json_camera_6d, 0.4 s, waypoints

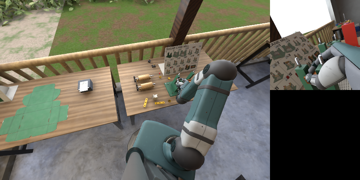R 405 -96 854, -22 -57 79, 95 -32 3, 8, tips 17 35 123, 20 50 121, 4 67 126. Base. Head 26 61. Camera 1626, 0 -49 -87
{"arm": {"position": [0.405, -0.096, 0.854], "rotation": [-0.240, -0.758, -0.607, 0.945, -0.324, 0.032], "gripper": 0.008, "thumb": [0.017, 0.035, 0.123], "index": [0.020, 0.050, 0.121], "middle": [0.004, 0.067, 0.126]}, "base": [0.000, 0.000, 0.000], "head": [0.454, 1.059]}

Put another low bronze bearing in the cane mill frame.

{"arm": {"position": [0.406, -0.073, 0.898], "rotation": [-0.241, -0.759, -0.605, 0.945, -0.325, 0.031], "gripper": 0.000, "thumb": [0.014, 0.043, 0.121], "index": [0.020, 0.051, 0.122], "middle": [0.004, 0.053, 0.121]}, "base": [0.000, 0.000, 0.001], "head": [0.454, 1.059]}
